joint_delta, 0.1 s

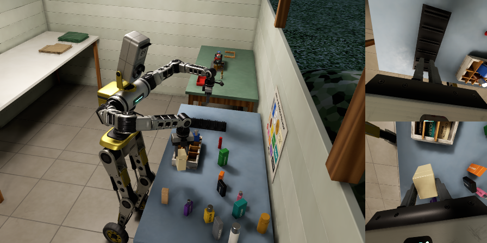R joints 115 34 -116 96 -70 78 -71, 463 -157 195, 0 -1 -100, 81 58 -1, 45. L joints 110 82 -103 97 -86 96 29, 389 460 196, 0 0 -100, 25 -97 0, 13. Torso joints 464. Base. Camera 924 -1293 1189, -32 78 -54, 91 41 5

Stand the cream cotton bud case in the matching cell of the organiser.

R485406509462517477630487 L501500500500501501500500
